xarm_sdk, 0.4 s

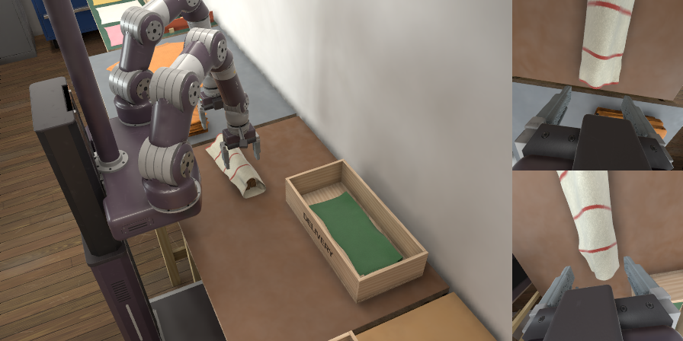R 328 88 916, 0 0 -100, 100 0 0, 94. L 328 332 913, 0 0 -100, -100 1 0, 94. Base. Camera -31 -1057 1923, 25 71 -66, 92 -38 -6
right.set_servo_cartesian([327.5, 87.8, 916.2, 180.0, -0.2, 89.9])
right.set_gripper_position(850)
left.set_servo_cartesian([328.5, 331.6, 913.4, -179.9, 0.1, -90.5])
left.set_gripper_position(850)
base.move(0.0, 0.0, 0.0)

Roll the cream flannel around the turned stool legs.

right.set_servo_cartesian([339.4, 94.7, 918.5, 179.7, -0.2, 89.9])
left.set_servo_cartesian([338.2, 329.5, 916.4, -180.0, 0.0, -90.5])
base.move(0.1, 0.0, 0.0)
